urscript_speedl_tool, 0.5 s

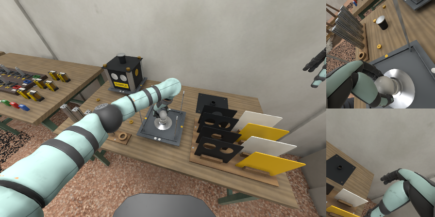R 430 188 300, 0 100 0, 53 0 85, 81, tips 13 -10 103, 18 89 104, 3 90 105. L -4 513 427, 30 95 6, 94 -31 15, 37, tips 12 -14 104, 18 -63 106, 3 -63 105. Base. Head 2 42. Camera 1394, 0 74 67, 100 0 0

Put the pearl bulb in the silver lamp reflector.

speedl(in_tool([0.000, 0.000, 0.000, 0.00, 0.00, 0.00]), a=5) # right
rq_move(0) # right
set_thumb([0.000, 0.000, 0.000]) # right
set_index([0.000, 0.000, 0.000]) # right
set_middle([0.000, 0.000, 0.000]) # right
speedl(in_tool([0.000, 0.000, -0.003, 0.01, 0.06, -0.22]), a=5) # left
rq_move(128) # left
set_thumb([0.001, 0.037, 0.006]) # left
set_index([0.002, -0.024, 0.005]) # left
set_middle([0.000, -0.014, 0.003]) # left
set_base([0.000, 0.000, 0.000])
set_head([0.00, 0.00])
